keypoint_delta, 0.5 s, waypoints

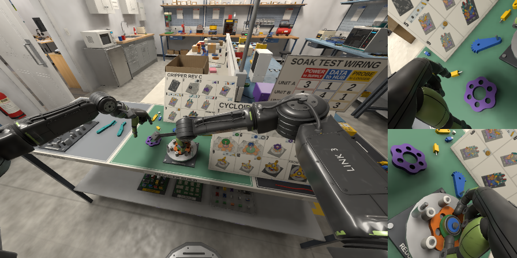R -59 472 409, 0 100 0, -21 0 98, 24, tips 16 20 106, 17 73 107, 6 44 64, -10 42 57, -22 41 52. L -249 423 483, 1 100 1, -47 1 -88, 63, tips 15 6 124, 15 -100 125, 6 -44 74, -10 -41 66, -21 -39 60. Base. Head 0 41. Camera 1400, 0 66 75, 100 0 0

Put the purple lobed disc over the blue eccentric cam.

R516449444505499495500499504t501500500i499502500m500499508r500498506l501497503 L521543500502500503498500495t500500500i500500500m500500500r500500500l500500500 B500500500 E501500
